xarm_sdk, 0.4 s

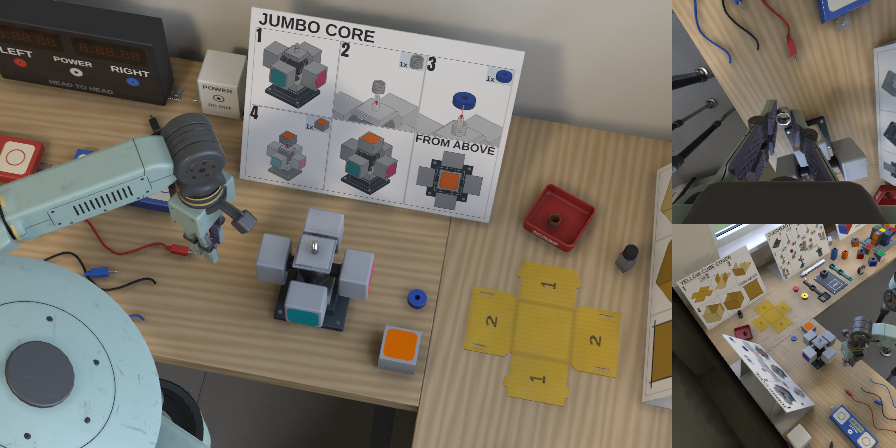R 549 166 889, 0 0 -100, 100 -1 0, 18. Base. Camera 6 -380 2278, 42 25 -87, 54 -84 1
arm.set_servo_cartesian([549.3, 165.6, 888.5, -179.8, -0.1, 89.2])
arm.set_gripper_position(127)
base.move(0.0, 0.0, 0.0)

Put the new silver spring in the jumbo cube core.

arm.set_servo_cartesian([588.9, 87.4, 942.3, -179.9, 0.0, 81.1])
arm.set_gripper_position(0)
base.move(-0.1, 0.0, 0.0)
